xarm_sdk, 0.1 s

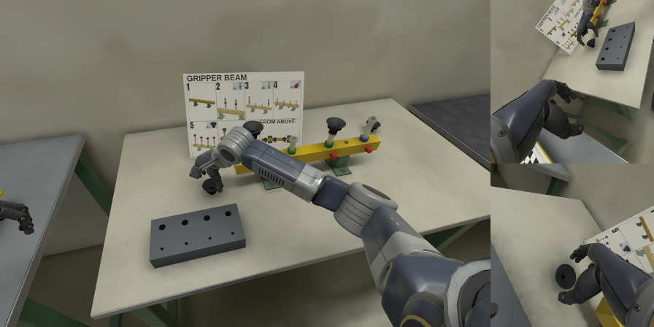R 607 -20 57, 0 -1 -100, 86 51 0, 76, tips 15 2 124, 24 92 125, 6 93 126, -10 40 66, -22 39 60. L 422 382 192, 0 0 -100, -77 64 0, 52, tips 15 -13 124, 24 -81 125, 6 -80 125, -10 -40 66, -21 -39 60. Base. Head -13 45. Camera 113 -17 616, 69 -16 -71, -23 -97 0
right.set_servo_cartesian([607.1, -19.6, 56.7, -179.8, 0.2, 120.7])
right.set_gripper_position(671)
right.move_thumb(14.9, 1.8, 124.3)
right.move_index(23.7, 92.2, 125.4)
right.move_middle(6.1, 93.0, 125.5)
right.move_ring(-9.6, 40.0, 65.9)
right.move_little(-21.5, 38.9, 59.5)
left.set_servo_cartesian([422.2, 381.7, 191.8, 180.0, -0.2, -130.1])
left.set_gripper_position(463)
left.move_thumb(15.0, -13.2, 124.2)
left.move_index(24.2, -80.6, 125.3)
left.move_middle(5.9, -80.3, 125.3)
left.move_ring(-9.5, -40.3, 66.3)
left.move_little(-21.5, -38.9, 59.7)
base.move(0.0, 0.0, 0.0)
head.move(-13.0, 44.9)

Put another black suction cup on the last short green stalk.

right.set_servo_cartesian([607.0, -19.5, 43.0, -179.9, 0.2, 120.7])
right.set_gripper_position(596)
right.move_thumb(14.9, 6.8, 124.3)
right.move_index(23.7, 87.2, 125.4)
right.move_middle(6.1, 88.0, 125.5)
right.move_ring(-9.6, 40.0, 65.3)
right.move_little(-21.4, 38.9, 59.6)
left.set_gripper_position(462)
left.move_thumb(15.0, -13.6, 124.2)
left.move_index(24.1, -81.3, 125.2)
left.move_little(-21.3, -39.0, 59.8)
head.move(-12.9, 44.9)
